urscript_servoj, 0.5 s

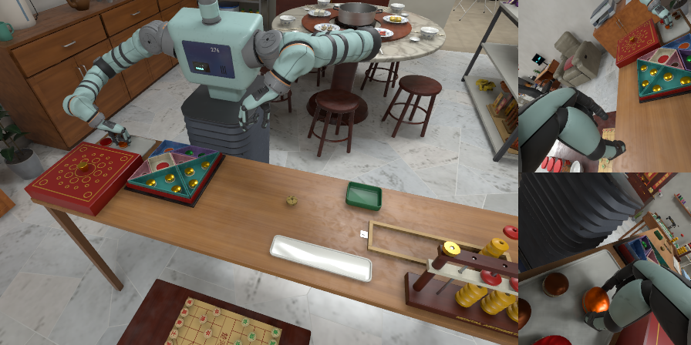R joints 12 64 -11 109 -112 101 67, 349 -317 19, 0 0 -100, -26 96 0, 20, tips 13 16 104, 13 62 106, 5 36 60. L joints 70 100 -43 113 140 -74 1, 457 293 302, 0 0 -100, -61 80 0, 23, tips 13 -14 104, 12 -65 105, 5 -36 62. Torso joints 198. Base. Camera 1030 500 727, -68 -23 -70, -32 95 -1
servoj([0.2109, 1.1248, -0.1972, 1.9002, -1.9566, 1.7575, 1.1650]) # right
rq_move(190) # right
set_thumb([0.013, 0.016, 0.104]) # right
set_index([0.013, 0.062, 0.106]) # right
set_middle([0.005, 0.036, 0.060]) # right
servoj([1.2143, 1.7441, -0.7424, 1.9720, 2.4443, -1.2866, 0.0220]) # left
rq_move(181) # left
set_thumb([0.013, -0.014, 0.104]) # left
set_index([0.012, -0.065, 0.105]) # left
set_middle([0.005, -0.036, 0.062]) # left
set_torso([0.198])
set_base([0.000, 0.000, 0.0000])

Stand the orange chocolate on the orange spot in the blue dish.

servoj([0.2531, 1.1801, -0.1510, 1.9917, -1.9082, 1.8182, 1.2333]) # right
rq_move(239) # right
set_thumb([0.013, 0.023, 0.104]) # right
set_index([0.014, 0.056, 0.105]) # right
set_middle([0.005, 0.036, 0.057]) # right
servoj([1.2140, 1.7438, -0.7426, 1.9711, 2.4444, -1.2865, 0.0211]) # left
rq_move(182) # left
set_base([0.000, 0.000, -0.0002])
